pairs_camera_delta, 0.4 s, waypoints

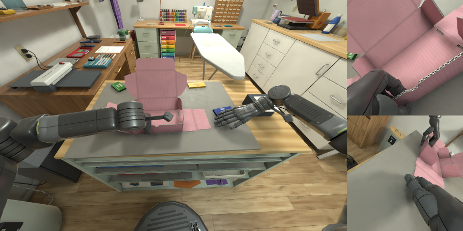R 311 58 595, -13 67 73, -99 -2 -15, 30, tips 56 104 74, 27 144 96, 4 153 102, -18 145 97, -40 123 86. L -115 76 523, -2 74 68, 12 67 -73, 0, tips 18 -45 121, 21 -57 124, 5 -59 124, -12 -60 122, -27 -58 109. Base. Head -9 39. Camera 468, 2 -67 -74

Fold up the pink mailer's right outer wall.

R: position x=-6 y=+2 z=+6 rotation rx=-0.2 ry=+0.5 rz=-0.4 grip=-1 thumb thumb_x=+0 thumb_y=+0 thumb_z=+0 index index_x=+0 index_y=+1 index_z=-1 middle middle_x=+1 middle_y=+0 middle_z=+0 ring ring_x=+0 ring_y=+0 ring_z=-1 little little_x=+0 little_y=-1 little_z=+0 | L: rotation rx=-2.6 ry=-0.1 rz=+0.0 thumb thumb_x=+4 thumb_y=-30 thumb_z=-19 index index_x=-1 index_y=+22 index_z=-11 middle middle_x=-1 middle_y=+10 middle_z=-5 ring ring_x=+0 ring_y=+2 ring_z=-1 little little_x=-1 little_y=+0 little_z=+0 | base forward=+0 left=+0 turn_left=+0.1
